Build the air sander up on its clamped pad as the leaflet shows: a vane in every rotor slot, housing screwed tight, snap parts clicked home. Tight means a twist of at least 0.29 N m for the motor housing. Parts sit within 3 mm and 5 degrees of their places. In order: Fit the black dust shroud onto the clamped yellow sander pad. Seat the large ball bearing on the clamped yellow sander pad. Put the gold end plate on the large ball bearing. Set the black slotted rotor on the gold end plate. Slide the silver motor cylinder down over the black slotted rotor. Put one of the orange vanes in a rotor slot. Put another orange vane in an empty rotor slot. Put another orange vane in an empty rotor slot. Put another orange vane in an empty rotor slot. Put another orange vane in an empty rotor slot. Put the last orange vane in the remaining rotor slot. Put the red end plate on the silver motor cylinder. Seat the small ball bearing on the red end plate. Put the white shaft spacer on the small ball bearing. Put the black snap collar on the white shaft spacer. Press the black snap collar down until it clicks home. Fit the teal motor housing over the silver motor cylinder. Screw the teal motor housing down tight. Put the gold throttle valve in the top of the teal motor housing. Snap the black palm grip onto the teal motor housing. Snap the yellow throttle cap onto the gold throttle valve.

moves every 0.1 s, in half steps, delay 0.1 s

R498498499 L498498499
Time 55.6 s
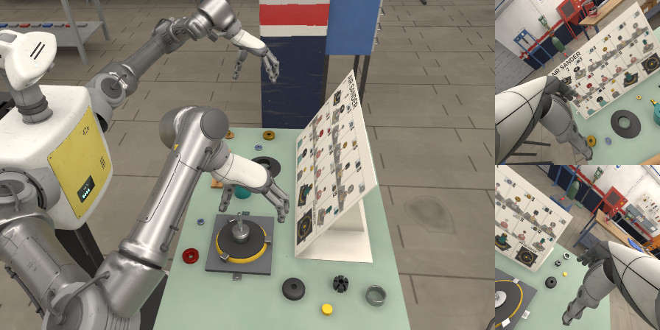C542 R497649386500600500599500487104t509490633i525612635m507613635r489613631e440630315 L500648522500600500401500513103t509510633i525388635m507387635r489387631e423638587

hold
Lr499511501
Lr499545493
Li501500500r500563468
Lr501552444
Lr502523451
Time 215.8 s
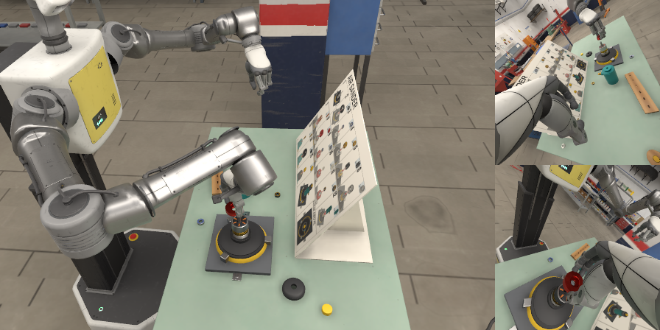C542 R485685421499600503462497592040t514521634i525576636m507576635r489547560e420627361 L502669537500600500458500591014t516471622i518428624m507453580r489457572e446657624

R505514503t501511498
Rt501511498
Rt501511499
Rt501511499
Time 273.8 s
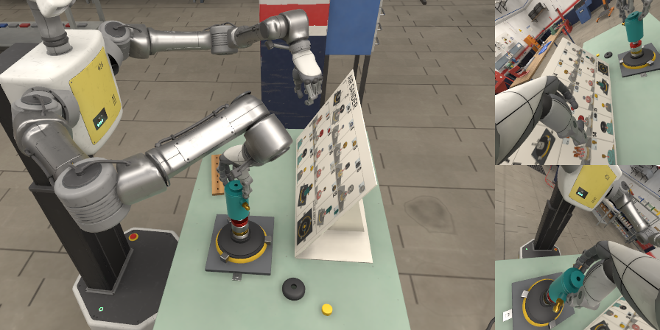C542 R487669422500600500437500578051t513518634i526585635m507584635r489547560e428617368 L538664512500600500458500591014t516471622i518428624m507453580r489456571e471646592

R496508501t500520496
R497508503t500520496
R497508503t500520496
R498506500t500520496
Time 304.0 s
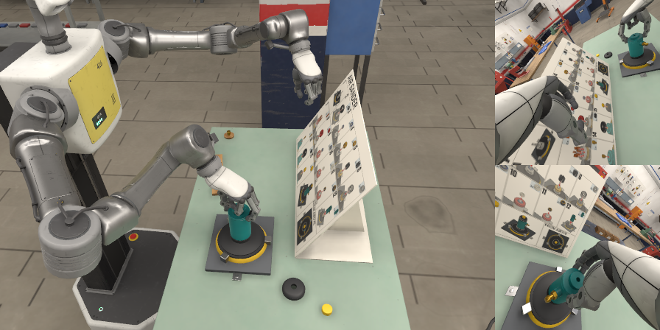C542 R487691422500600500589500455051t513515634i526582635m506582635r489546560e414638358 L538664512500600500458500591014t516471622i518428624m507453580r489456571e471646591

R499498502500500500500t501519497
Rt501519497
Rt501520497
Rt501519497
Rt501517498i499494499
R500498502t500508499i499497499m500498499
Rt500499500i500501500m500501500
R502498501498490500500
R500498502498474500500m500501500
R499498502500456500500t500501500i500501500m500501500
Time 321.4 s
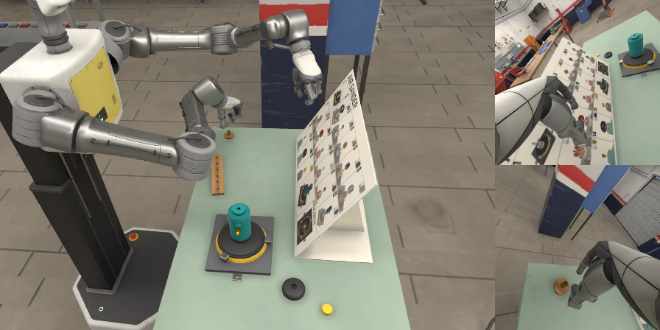C542 R475712551500600500561501579012t516530622i518571623m507548580r489543571e458659441 L539664512500600500458500591014t516471622i518428624m507453580r489456571e471646591

hold
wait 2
R499498494
hold
hold
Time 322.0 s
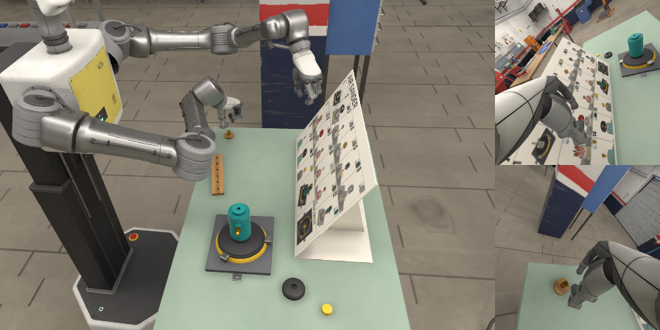C542 R475712551500600500561500579012t516530622i518571623m507548580r489543571e458659441 L539664512500600500458500591014t516471622i518428624m507453580r489456571e471646592

hold
R494516501
R491532504
R491538504
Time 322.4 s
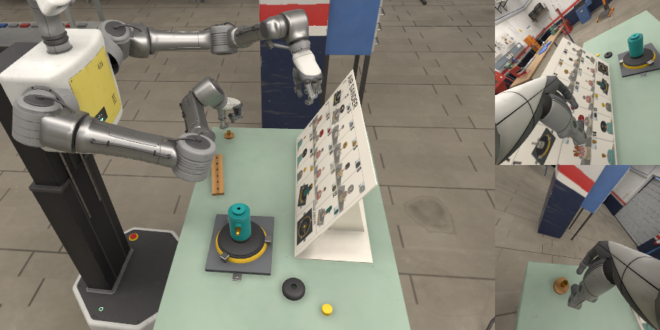C542 R475713551500600500561500579012t516530622i518571623m507548580r489543571e457660441 L538664512500600500458500591014t516471622i518428624m507453580r489456571e471646592

R492536502e493520504
R496532499
R496524499
R496512499
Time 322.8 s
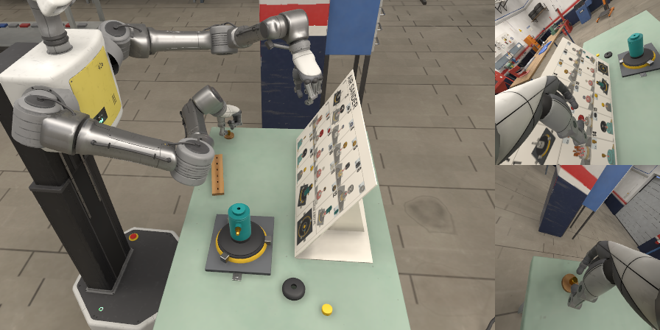C542 R474722551500600500561500579012t516530622i518571623m507548580r489543571e456665442 L538664512500600500458500591014t516471622i518428624m507453580r489456571e471646591

hold
hold
Rt500502500i500499500
Rt501505500i500495500
hold
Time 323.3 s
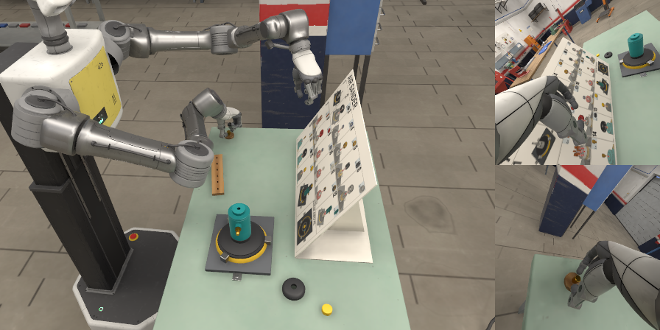C542 R473723552500600500561500579012t516531622i518571623m507548580r489543571e455666442 L538664512500600500458500591014t516471622i518428624m507453580r489456571e471646591

Rt501505500i500495500
Rt501505500i501495500
Rt501505500i501495500
Rt500501500i500499500
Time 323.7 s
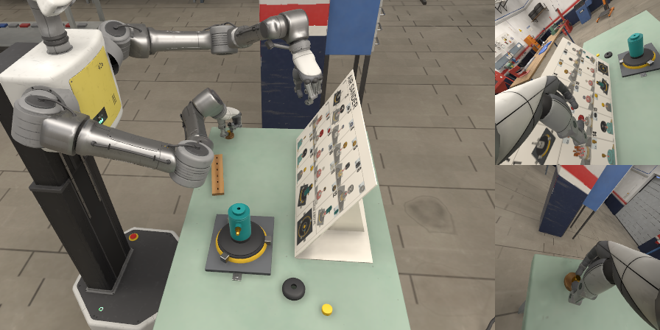C542 R473723552500600500561500579003t517537622i519565624m507547580r489543571e455666442 L539664512500600500458500591014t516471622i518428624m507453580r489456571e471646591

Rt500502499i500497498m500500499
Rt501505498i501494497m500500496r500500497
hold
Rt501506498m500500497r500500497
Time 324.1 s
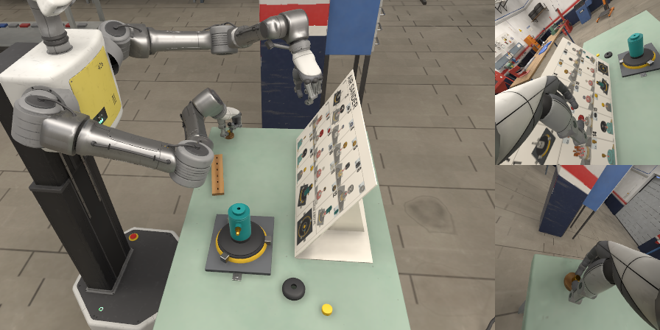C542 R473723552500600500561500579002t518538622i519564624m507547579r489543570e455666442 L539664512500600500458500591014t516471622i518428624m507453580r489456571e471646591

Rm500500497r500500497
Rm500500497r500500497
Rm500500497r500500497
Rm500500497r500501497
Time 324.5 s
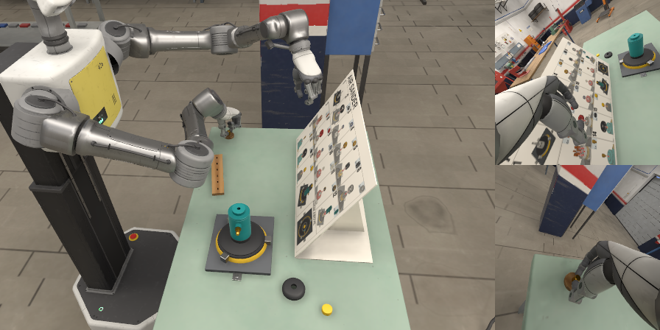C542 R473723552500600500561500579001t518538622i519564624m507548574r489543566e455666442 L539664512500600500458500591014t516471622i518428624m507453580r489456571e471646591

hold
R498490499m500500497r500501497
R498482499
R499472496m500501497r500501498
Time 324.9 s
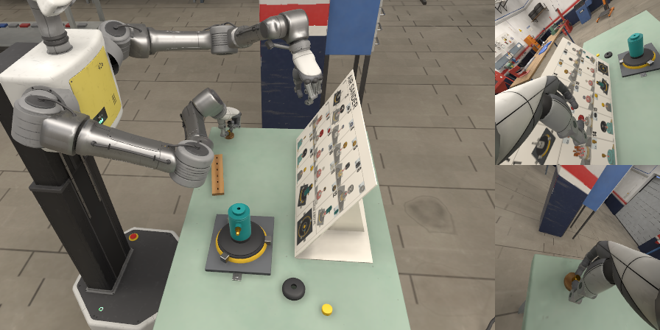C542 R473723552500600500561500579001t518538622i519564624m507548571r489545563e455666442 L539664512500600500458500591014t516471622i518428624m507453580r489456571e471646591

R499462490
R501450471500504500500
R503442448500508500500r500501499
R506442424500510500500e508464432
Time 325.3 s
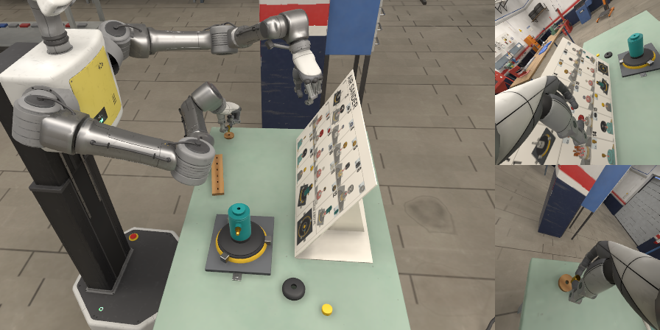C542 R474717550500600500561500579002t518538622i519564624m507549568r489545561e457662439 L539664512500600500458500591014t516471622i518428624m507453580r489456571e471646591

R508448407500514500500e502466417
R508456399500518502500e495474413
R509464395499518502500e488480412
R509468395498520500500e483478409
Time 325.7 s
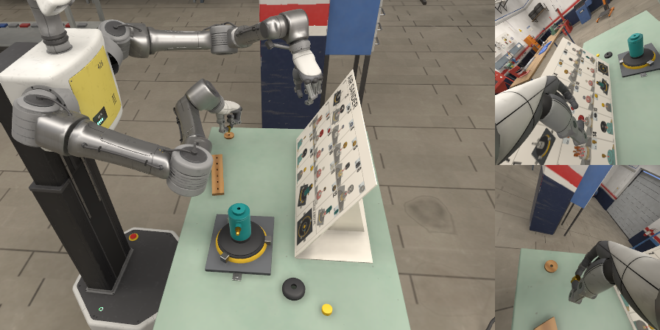C542 R475705533501600501568499573002t518538622i519564624m507549568r489546560e457656422 L539664512500600500458500591014t516471622i518428624m507453580r489456571e471646592

R510468392498522500500
R510470390498522500500
R510472390498524500500
R510474390499526502500
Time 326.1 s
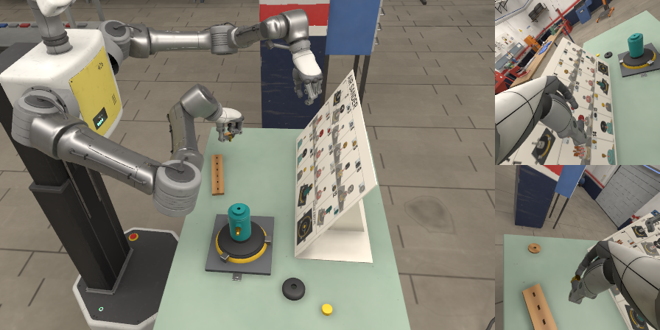C542 R478697508501600501580499560002t518538622i519564624m507549568r489546560e452652403 L539664512500600500458500591014t516471622i518428624m507453580r489456571e471646592

R510472392499526502500e459472418
R510472392498524500500e455464419
R510472392498524500500e449466420
R510472390498526500500e447466427
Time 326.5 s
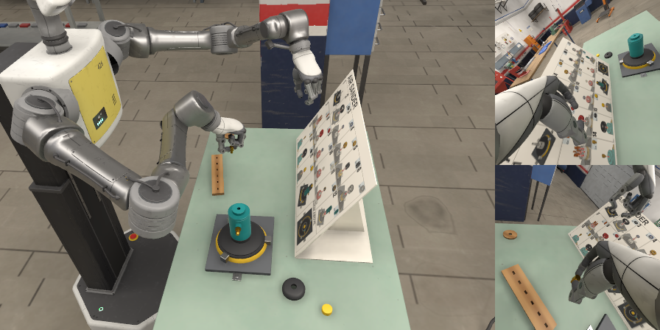C542 R480692485500600501590499544002t518538622i519564624m507549568r489546560e443646385 L539664512500600500458500591014t516471622i518428624m507453580r489456571e471646592

R510472392498524500500e443462430
R510472392498524500500
R510472394498524500500
R509472395500522500500
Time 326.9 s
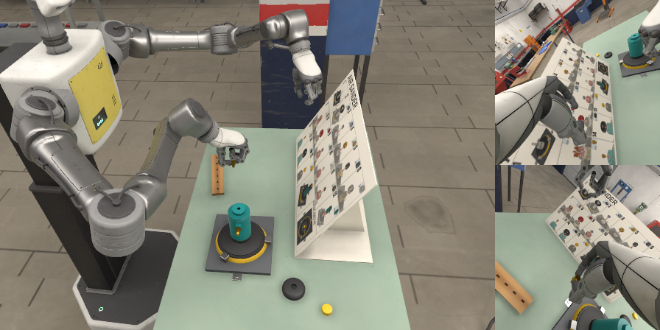C542 R483686461500600500596500527002t518538622i519564624m507549568r489546560e429639369 L538664512500600500458500591014t516471622i518428624m507453580r489456571e471646592

R510474394500520500500
R510478394498518500500
R510484399498516500500e437464462
R509492411498512500500e445470469
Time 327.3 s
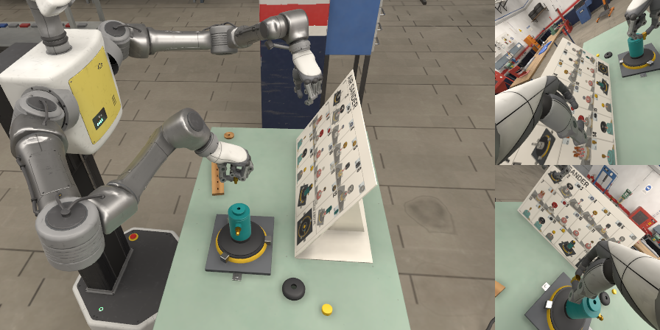C542 R485681438500600500599500512002t518538622i519564624m507549568r489546560e414631357 L538664512500600500458500591014t516471622i518428624m507453580r489456571e471646592

R506502426498510500500e457484476
R503512454
R500518477500504498500
R498514492
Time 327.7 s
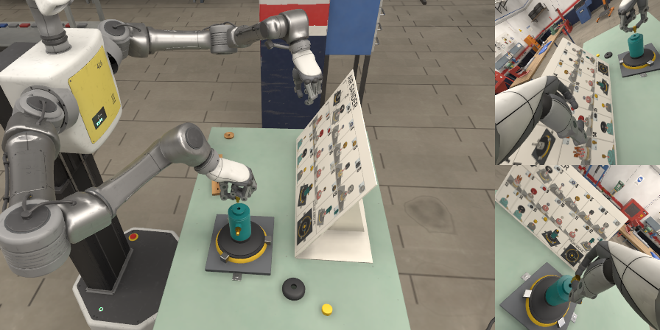C542 R487681423500600500600500505002t518538622i519564624m507549568r489546560e403627352 L538664512500600500458500591014t516471622i518428624m507453580r489456571e471646592

hold
R499498502
hold
hold
hold
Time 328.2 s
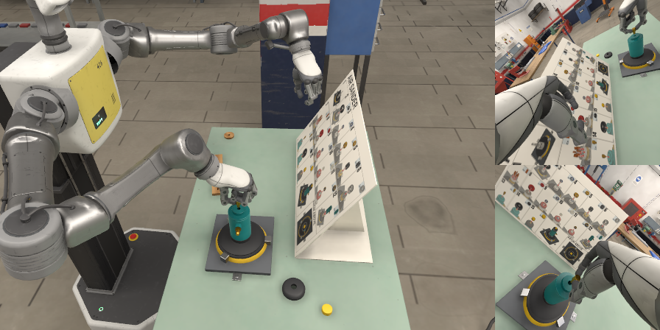C542 R487683421500600500600500504002t518538622i519564624m507549568r489546560e402628352 L538664512500600500458500591014t516471622i518428624m507453580r489456571e471646592

R499496504
hold
R497498505
hold
hold
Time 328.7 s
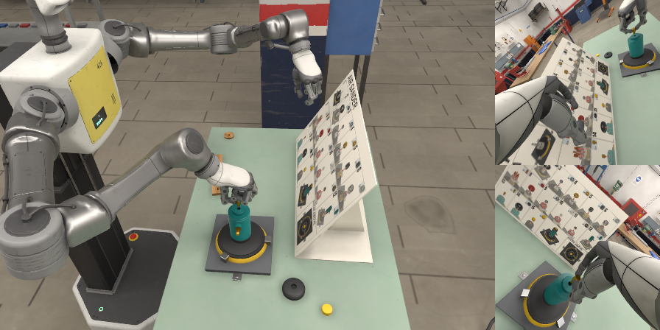C542 R487683421500600500600500504002t518538622i519564624m507549568r489546560e403628352 L538664512500600500458500591014t516471622i518428624m507453580r489456571e471646592

hold
R498500500
R498500499501500498500
R496504499501500496500
R496506499
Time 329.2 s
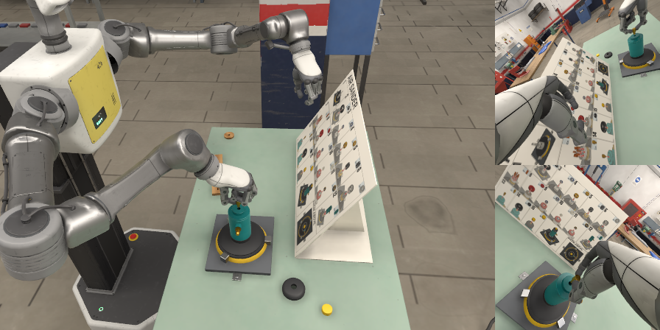C542 R487683421501600500600499504002t518538622i519564624m507549568r489546560e402628352 L539664512500600500458500591014t516471622i518428624m507453580r489456571e471646592

R498508500501500498500
R499508502
R499508502
R498508500
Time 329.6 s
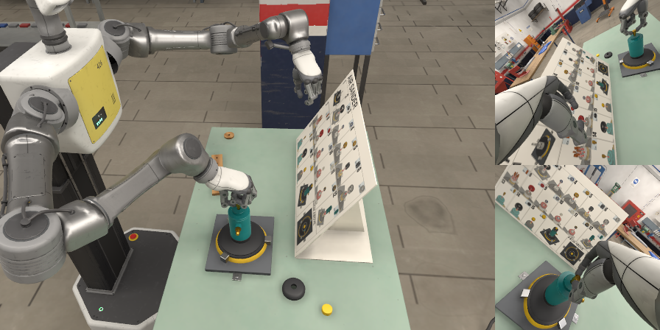C542 R487686421503600501600497504002t518538622i519564624m507549568r489546560e401630351 L538664512500600500458500591014t516471622i518428624m507453580r489456571e471646592

R498508500
R496508501
hold
hold
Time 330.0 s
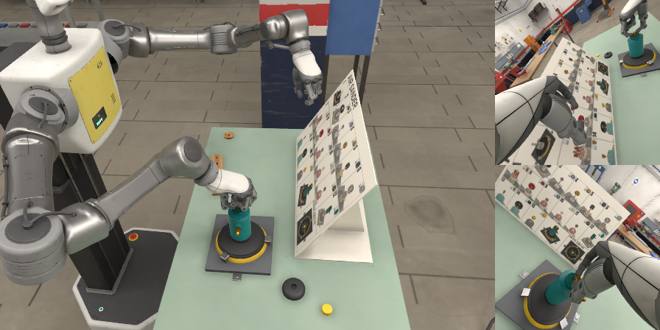C542 R487688421503600501600497504002t518538622i519564624m507549568r489546560e401631351 L538664512500600500458500591014t516471622i518428624m507453580r489456571e471646592

R499498502
hold
Rt502506498
Rt501503502i500499502m500499504
Rt498488511i499517512m499498524r500500502
Rt494469513i502535512m498516552r500498505
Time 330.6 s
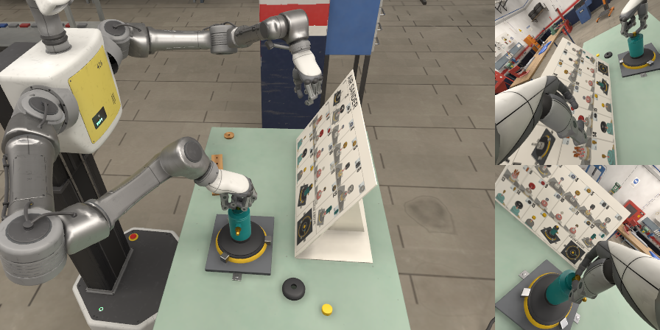C542 R487688421503600501600497504002t518538623i519564625m507548569r489546560e401632352 L538664512500600500458500591014t516471622i518428624m507453580r489456571e471646592

Rt493461509i503542508m499553559r500500507
Rt493461505i505531500m499564539r500498509
Rt494461501i505514499m502545513
Rt495467496i504506499m502520501
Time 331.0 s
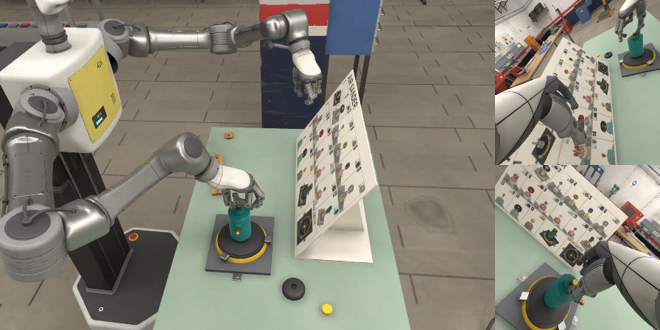C542 R488685422504600501600496504043t515532635i521603636m505580631r489545566e402630352 L538664512500600500458500591014t516471622i518428624m507453580r489456571e471646592

Rt498486497
R496494501t500497499i501500500m500498500
R497478503t501505500i500495500m500492499
R499460502t502510501i500492501m500489500
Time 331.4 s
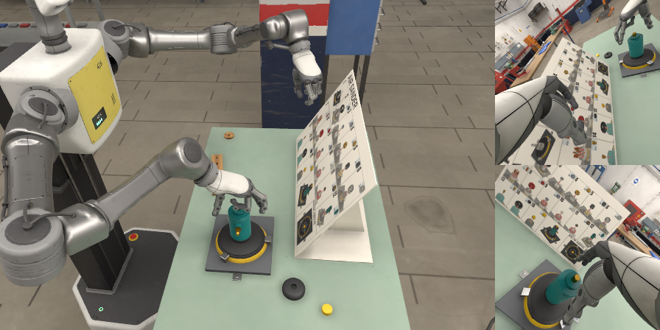C542 R487688421503600501600497504104t509490633i526612635m507611636r489544571e401632351 L538664511500600500458500591014t516471622i518428624m507453580r489456571e471646592

R502450500t501509500i500491500m500489500
R508450492i500491500m500495500
R519468477i500497500m500496500
R532490463t500502499i500497500
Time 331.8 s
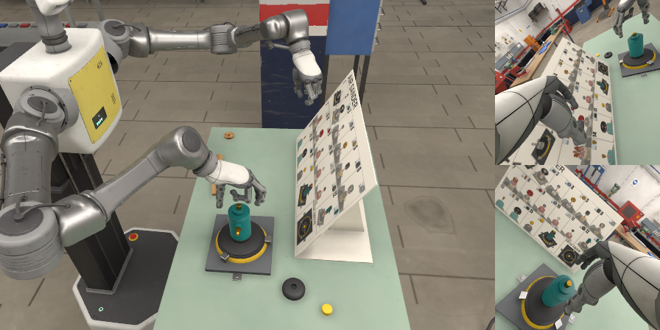C542 R488679420503600501600497504080t511503635i526600636m507598635r489544571e401626351 L538664512500600500458500591014t516471622i518428624m507453580r489456571e471646592

R546514447t500502500i500498500
R556532436i500501500e507510502
R559546432t500506500i500499500m500497500r500500498
R557552432t500501500m500501500r500500501
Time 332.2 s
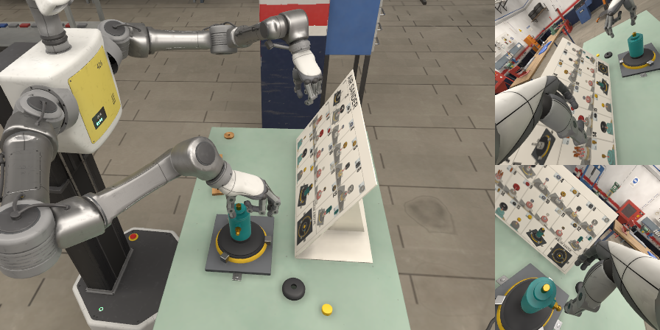C542 R498681409502600501600498504077t511504634i526598636m507597635r489544571e401626351 L538664512500600500458500591014t516471622i518428624m507453580r489456571e471646592

R557558432498500499500t500503500m500499500r500499500
R555560432t500498500m500501500r500500501
R554564435
R551566440m500501500
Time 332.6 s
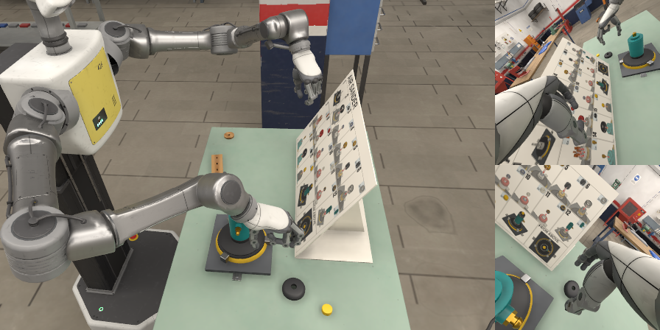C542 R509692396502600501600498505073t511507634i526597636m507596635r489543571e404632353 L538664512500600500458500591014t516471622i518428624m507453580r489456571e471646592

R543564450
R533560461
R519548477
R508534490
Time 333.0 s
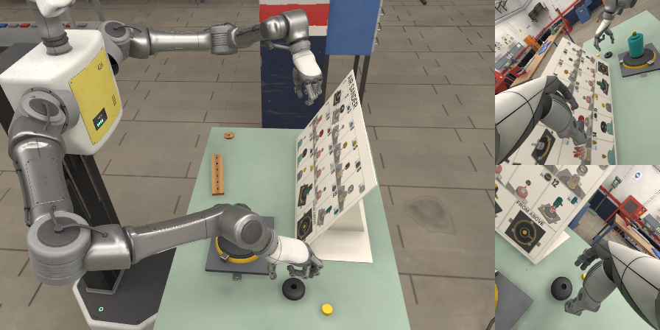C542 R520706384502600501600498505075t511505634i526597636m507597635r489544571e410639356 L539664512500600500458500591014t516471622i518428624m507453580r489456571e471646592

R501518496
R498504500e505504505
Re507498504
hold
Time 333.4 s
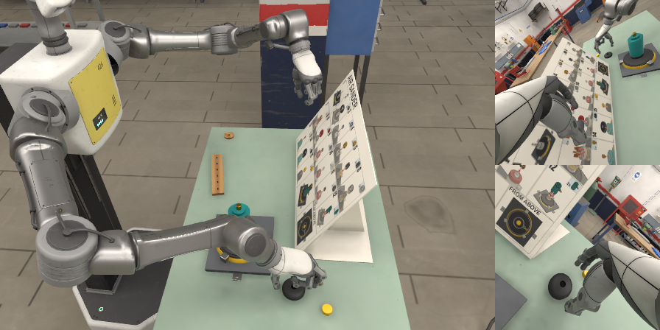C542 R522712381502600500600498505075t511505634i526597636m507597635r489544571e411642357 L538664512500600500458500591014t516471622i518428624m507453580r489456571e471646592

hold
R498516509500502498500
R498534515
R496540516
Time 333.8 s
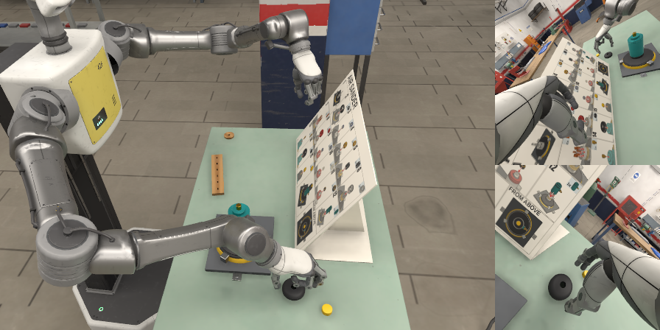C542 R522713381503600500600497504075t511505634i526597636m507597635r489544571e411643357 L538664512500600500458500591014t516471622i518428624m507453580r489456571e471646592

R497536511
R497532511
R498524509
R497514505
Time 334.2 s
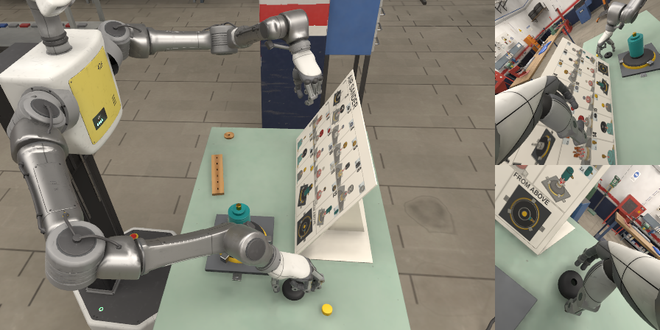C542 R522722384503600500600497504075t511505634i526597636m507597635r489544571e412649359 L538664512500600500458500591014t516471622i518428624m507453580r489456571e471646592

hold
hold
Rt500501500m500498500
Rt501504500i500496500m500495500
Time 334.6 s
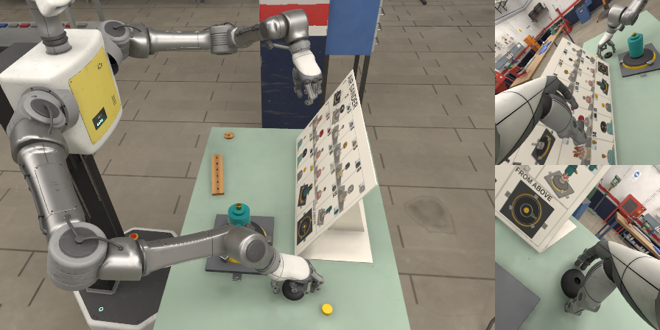C542 R522723384503600500600497504075t511505634i526597636m507597635r489544571e412650359 L538664512500600500458500591014t516471622i518428624m507453580r489456571e471646592

Rt501508500i500493500m500492500
Rt502511500i500490500m500490500
Rt502511500i500489500m500494500
Rt502511500i500496500m500495500
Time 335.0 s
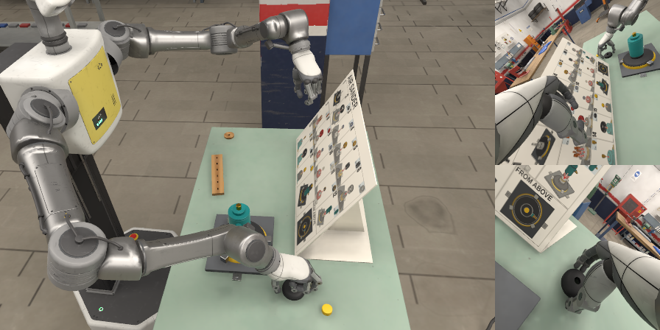C542 R522723384503600500600497504061t512511634i526588636m507587635r489544571e412650359 L538664512500600500458500591014t516471622i518428624m507453580r489456571e471646592

Rt501504500i500496500m500496500
Rt500501500m500499500
Rt500508499i500494499m500496499r500500498
Rt501516498i499493499m500493498r500500497
Rt501519498i499493499m500493498r500500497
Rt501520498i499491499m500491498r500500497
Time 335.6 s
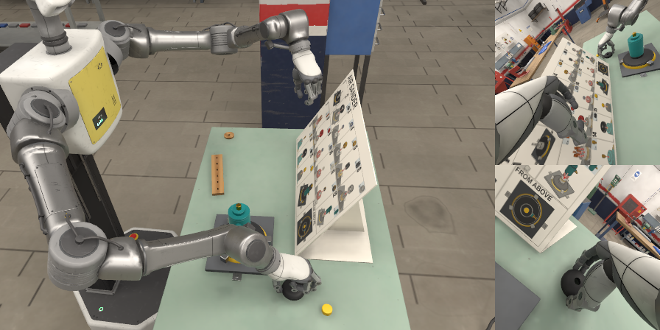C542 R522723384503600500600497504053t513513634i526582635m507584635r489544569e412650359 L538664512500600500458500591014t516471622i518428624m507453580r489456571e471646592

Rt501519498r500500497
Rt501519498r500500497
Rt501519498r500500497
R498498500t501519498r500501497
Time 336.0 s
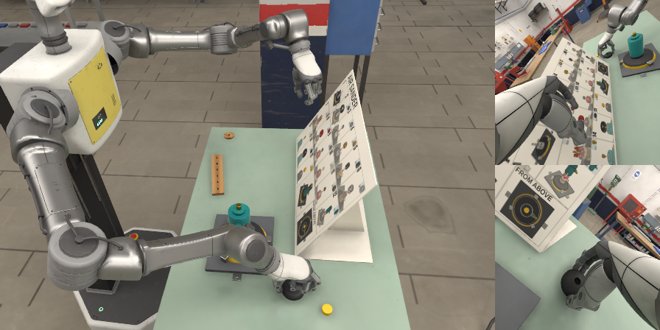C542 R522723384503600500600497504052t513514634i526582636m507583635r489544566e412650359 L538664512500600500458500591014t516471622i518428624m507453580r489456571e471646592

R499488502t501519498r500501497
R497472503t501519497
R492454508t501519497r500501498
R484440517t501519497
